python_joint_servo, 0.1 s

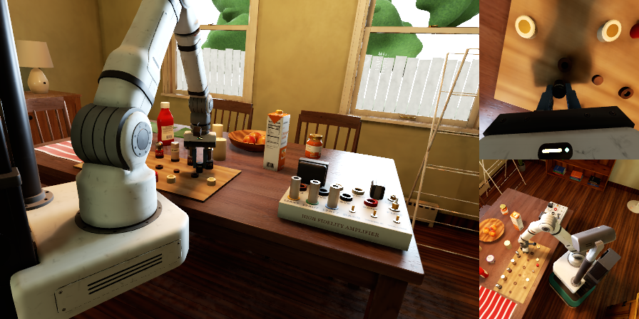R joints -35 34 116 1 30 -19, 443 272 39, -1 0 -100, -81 59 1, 24. Torso joints 437. Base. Camera -117 -536 400, 65 69 -32, 74 -67 6
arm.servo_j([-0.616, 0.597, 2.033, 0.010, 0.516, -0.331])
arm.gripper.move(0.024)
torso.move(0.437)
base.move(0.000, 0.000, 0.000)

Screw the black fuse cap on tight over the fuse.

arm.servo_j([-0.616, 0.588, 2.033, 0.010, 0.524, -0.331])
arm.gripper.move(0.001)
